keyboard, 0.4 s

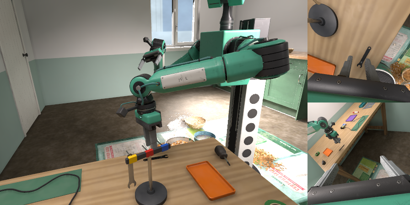R -38 158 1113, -31 50 -80, -83 27 49, 110. L -20 356 588, 10 99 -10, -46 13 88, 33. Camera 430, -1 33 95, 100 3 0

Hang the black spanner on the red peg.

L> d10 f18 w16 i6 e12 j2
